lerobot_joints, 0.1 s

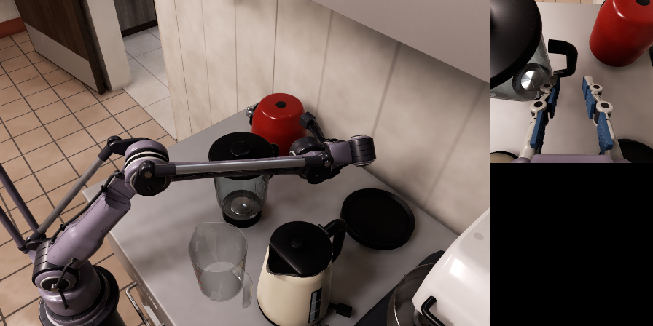R joints 26 43 98 43 109 -109, 538 -95 1063, 0 72 -69, 100 0 0, 34. Camera 26 -562 1752, 44 55 -71, 78 -63 -1
{"j1.pos": 26.4, "j2.pos": 43.3, "j3.pos": 98.1, "j4.pos": 43.2, "j5.pos": 108.6, "j6.pos": -108.9, "grip.pos": 32}

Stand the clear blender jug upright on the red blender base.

{"j1.pos": 25.6, "j2.pos": 42.6, "j3.pos": 99.3, "j4.pos": 43.1, "j5.pos": 108.1, "j6.pos": -109.0, "grip.pos": 32}
